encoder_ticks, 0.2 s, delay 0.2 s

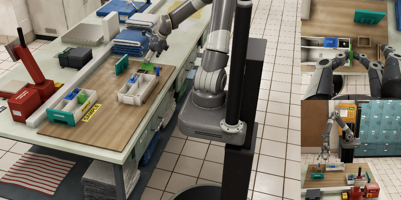R joints 101 32 58 117 -20 27 44, 480 -379 1040, 50 -3 -87, -4 -100 1, 5, tips 0 -15 175, 30 95 176, 0 13 178, -30 98 175. Torso joints 802. Base. Camera -147 1277 1946, 29 -78 -56, -95 -32 -5
3193,2413,2710,3381,1826,2360,2547,5,0,-15,175,30,95,176,0,13,178,-30,98,175,802,0,0,2048

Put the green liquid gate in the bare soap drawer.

3202,2332,2755,3508,1869,2256,2634,0,0,10,162,30,94,176,0,-26,155,-30,96,176,802,0,0,2048
